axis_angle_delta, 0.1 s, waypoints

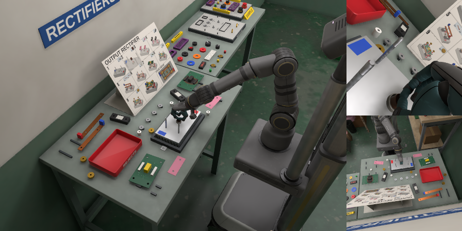R 461 183 57, 1 1 -100, 100 5 1, 0, tips 14 33 89, 16 42 90, 5 36 62. Base. Camera -17 999 1032, 37 -60 -71, -85 -53 0

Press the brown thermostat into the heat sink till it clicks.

position: -0.1 -0.1 0.7; rotation: -0.45 0.71 0.53 0.8; thumb: 0.1 0.2 0.2; index: 0.0 -0.1 0.1; middle: 0.0 0.0 0.0
base: 0.0 0.0 0.0
